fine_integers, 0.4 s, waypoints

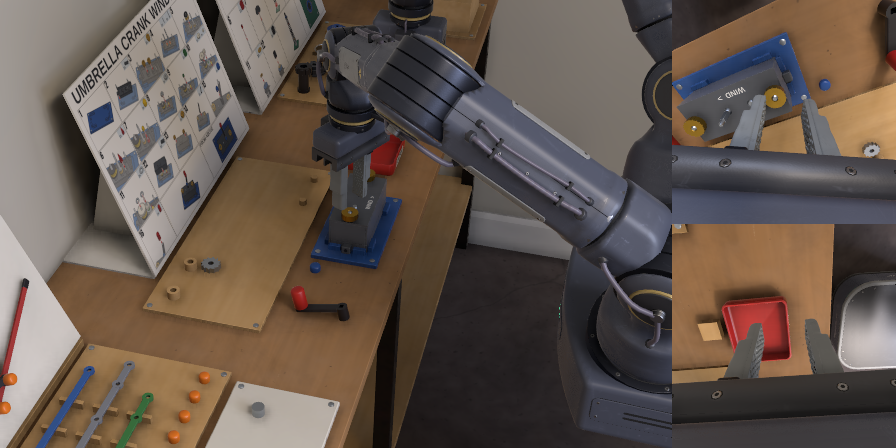R 493 -353 110, 0 0 -100, -100 -3 0, 38. L 497 -38 104, 1 0 -100, 43 91 0, 33. Base. Camera 147 1218 1010, 23 -77 -59, -96 -29 1
49285,-35291,11001,22532,-21840,-35,3767,49653,-3786,10414,6824,30586,8,3272,0,0,0

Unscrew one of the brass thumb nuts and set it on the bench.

49273,-35295,11005,22530,-21839,-40,3767,49850,-4953,10715,11796,29136,-26,3271,6,-8,0
